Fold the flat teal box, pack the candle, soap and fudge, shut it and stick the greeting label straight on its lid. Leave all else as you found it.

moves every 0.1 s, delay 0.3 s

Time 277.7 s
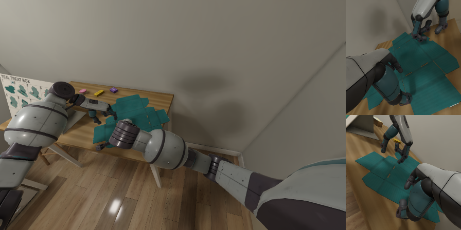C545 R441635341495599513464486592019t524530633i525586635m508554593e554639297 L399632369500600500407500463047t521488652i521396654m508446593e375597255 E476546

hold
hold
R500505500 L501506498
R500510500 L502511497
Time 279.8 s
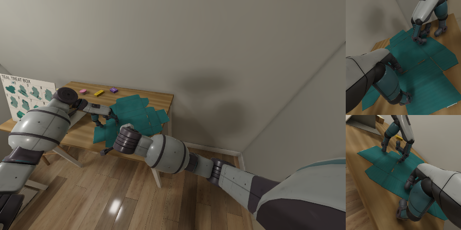C545 R441642341495599513464486592019t524530633i525586635m508554593e557641295 L399639368500600501407500464047t521488653i521397654m508446593e375599253 E476546

R499503501
R499504501e503499501
Re503498502
R500503502t500500501 Li500499500
Lt501499499
hold
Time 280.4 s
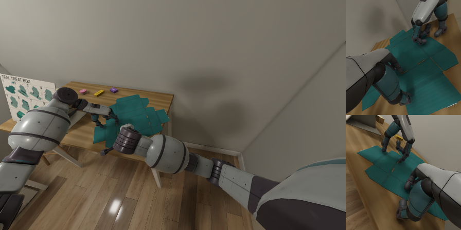C545 R441643341495599513464486592019t524530632i525586635m508554593e557640295 L399639369500600501407500464047t521488653i521397654m508446593e375599253 E476546

Rt500499501 Lt501498499
L500508500i500499500
R499504503 L500510500
R499506507 L500513500
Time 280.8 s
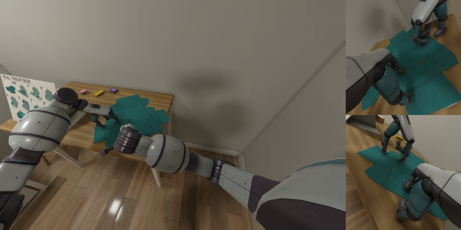C545 R441643341495599513464487592019t524531633i525586635m508554593e557640296 L399639369501600501407501464046t522488652i521396654m508446593e375600253 E476546

R499507509t500499501 L500516500t500498501
R499507510 L500519500t499498501
R497507510 L500520500
R496507511t499500502 Lt499498501i501498500
R496507511
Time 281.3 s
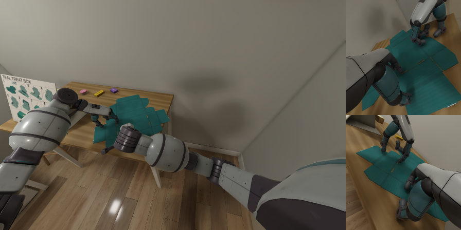C545 R441643343495599512464487592019t525530633i525586635m508554593e557640297 L399640369500600501407501463046t521488652i521396654m508446593e375600254 E476546

R496507511 Lt499498500
R497508511 L499520501t498498501
hold
Rt500504499
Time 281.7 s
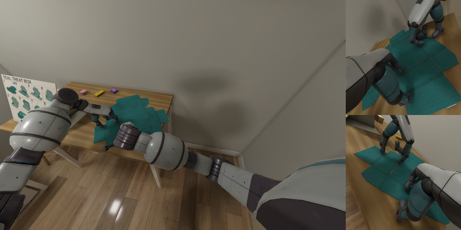C545 R440643346495599512464487592022t524528634i525586635m508554593e555640298 L399640369499600501407500463046t520488653i521397653m508446593e375600255 E476546

Rt500505499 Li502498501
Rt500506498 Lt498498500
R497508508
R498505507t500508498
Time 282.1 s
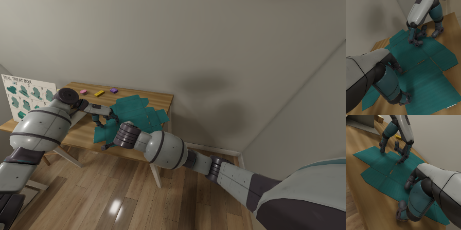C545 R439643346495599512464487592023t524526634i525586635m508554593e555640298 L399639369499600501407499463046t520488653i521397653m508446593e375600255 E476546

R498501506
R498500506t500509498
R498499506t500510497 Lt498498499i502497501
R498497506
R497495506t501511496
R497493507
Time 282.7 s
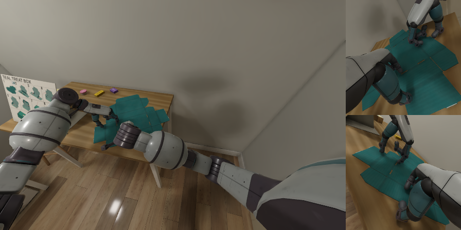C545 R440642346495599513464487592023t523527635i525586635m508554593e555640298 L399639369499600501407500462046t521488653i521397654m508446593e375600254 E476546

R496490508t502512496 Lt497497500
R495487511e493494511 Li503498501
R494486513t503512496
R493487517
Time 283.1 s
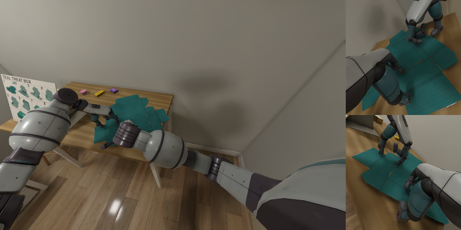C545 R440639347495599513464486592022t522528634i525586635m508554593e554639299 L399639369500600501407501462046t521488652i521396654m508446593e375600254 E476546

R492490519t504511497 Lt498497501
R491493520t504509499
R491497520t504507500
R490500521t504504501 Lt498496500
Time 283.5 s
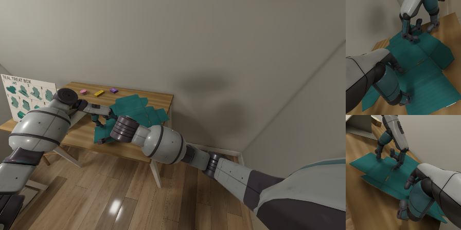C545 R438631351495599513464486592017t523532631i525586635m508554593e550636304 L398639369500600502407501462046t521488652i521396654m508446593e375600254 E476546

R490502521t503500502
R490504521t503497504 Li503499501
R491506520t502495504e496494507
R491509519t502493504e498495506
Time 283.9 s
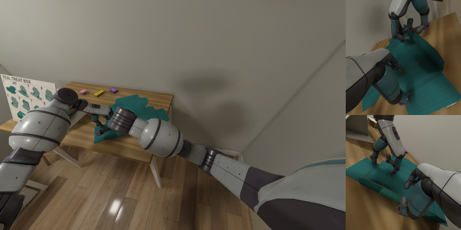C545 R435629358495599513464486592010t525539629i525586635m508554593e547633307 L399639369500600501407500462046t521487653i521396654m508446593e375600254 E476546

R491512518t501492505e498497504
R492516516t501491505e499500501
R493518513t501490505 Li502500500
R495518512t500493502
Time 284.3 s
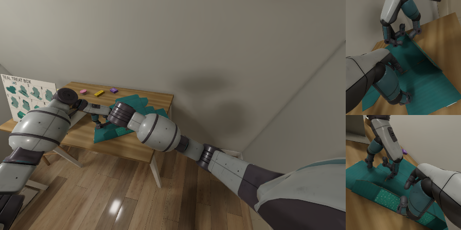C545 R433629364495599513464486592012t526537631i525586635m508554593e545631310 L399639369500600501407501462046t521487653i522396654m508446593e375600254 E476546

R496514510t499497501
R500501505t499499500
R505486500
R515475497501497501500t498501499
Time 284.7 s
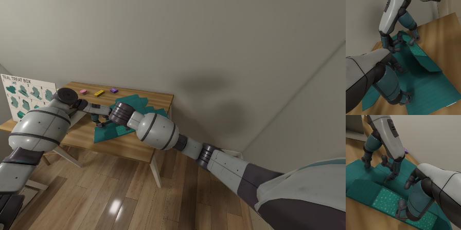C545 R431635369495599513464487592023t526527635i525586635m508554593e545631309 L399639369500600501407500462046t521487653i522396654m508446593e375600254 E476546

R525472496501493501500t498503498
R537480499501488501500e545495509 Lt497497500i502501500
R544491501501484501500t500503498e561494506
R549498502501482501500t500502499
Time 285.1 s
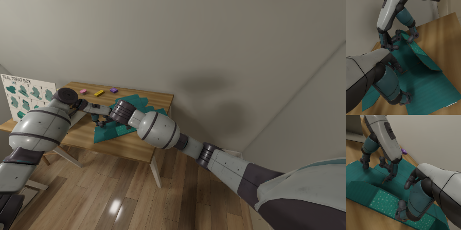C545 R437626367494599514460485591023t524527635i525586635m508554593e549630311 L399639369500600501407500462046t521487653i522395654m508446593e375600254 E476546

R549499502501481501500
R549499502501481501500
R548499502501481502500 Li502501501
R542499502501484502500 Lt497496500
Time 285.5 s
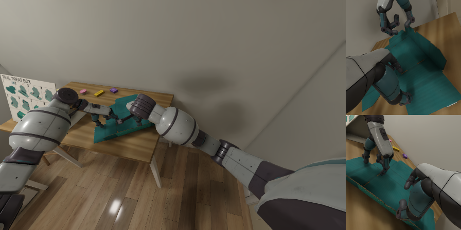C545 R452623366490598514443482581020t524530633i525586635m508554593e574628312 L399639369499600501407500462047t522488653i522396653m508446593e375600254 E476546

R533500502500488501500
R517501502500493501500 Li502502501
R505502502499497500500 Lt498495500
R499503502
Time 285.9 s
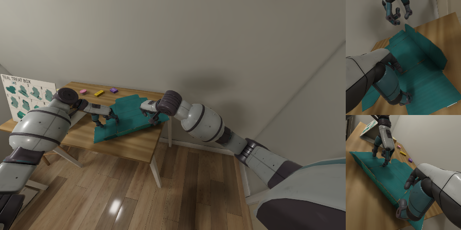C545 R470622366485598514427479565019t524530633i525586635m508554593e598621309 L399639369500600501407500462047t521488653i522396653m508446593e375600254 E476546

hold
hold
R499502502500500500500
R499503502
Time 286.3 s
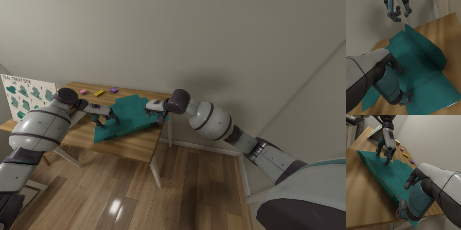C545 R473622366484598513424479561019t524530633i525586635m508554593e601620309 L399639369500600501407500462046t521488653i521396654m508446593e375600254 E476546

R498510503500499500500 Lt498495500
R498519505
R498527505499498500500 Li502503501
R498530506500497500500 Li501503501
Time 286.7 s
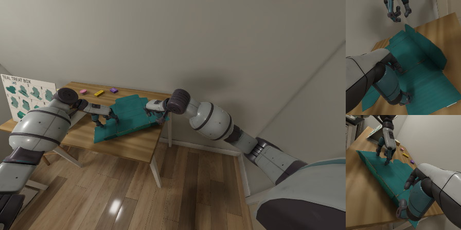C545 R473623366484598513423479561019t524530633i525586635m508554593e601620309 L399639369500600501407500462046t521488653i521396654m508446593e375600254 E476546

R495524511500493500500 Lt498494500
R493517518500487500500
R491507523500482500500
R489503522499478500500
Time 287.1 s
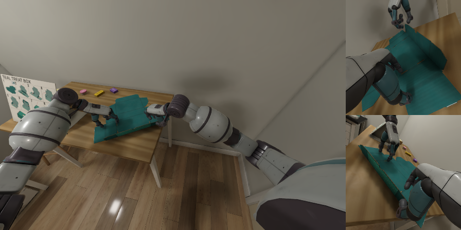C545 R473633368483598512421479557019t524530633i525586635m508554593e603622306 L399639369500600501407500463046t521488653i521396654m508446593e375600254 E476546

R486500518499476500500
R485499514499475501500 Li502503501
R485500510500475501500
R485500506500475501500
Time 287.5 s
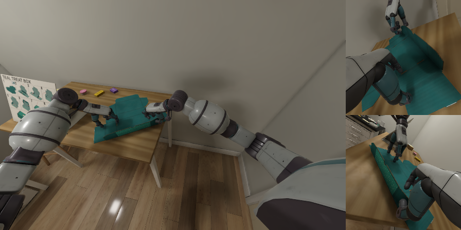C545 R468634376481598507406480529020t524530633i525586635m508554593e601614316 L399639369500600501407501463046t521488653i521396654m508446593e375600254 E476546

R484499502499475500500
R483497498499476500500
R481496495499476500500
R479496492499476500500
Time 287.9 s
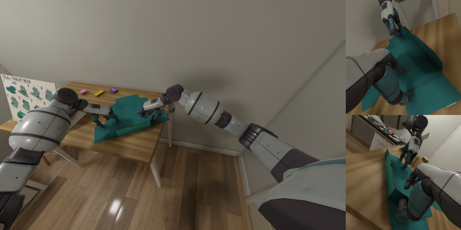C545 R463633377479598501402479500020t524530633i525586635m508554593e594609324 L399639369500600501407501463046t521488653i521396654m508446593e375600254 E476546

R479497488499478499500 Lt498493501
R479499485499481499500 Li502503500
R481503483500484499500
R484506482500487500500
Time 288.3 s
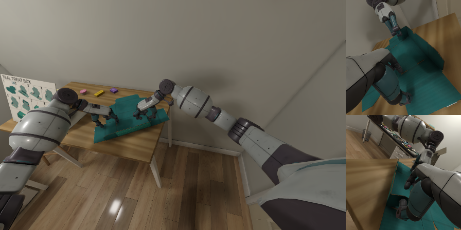C545 R456631373480598494407479469020t524530633i525586635m508554593e581607330 L399639369500600501407501463046t521488653i521396655m508446593e375600254 E476546

R488508484499492500500t501501500 Li503503500
R492507488499495500500
R496498495 Lt498494499
R499485503500499499500
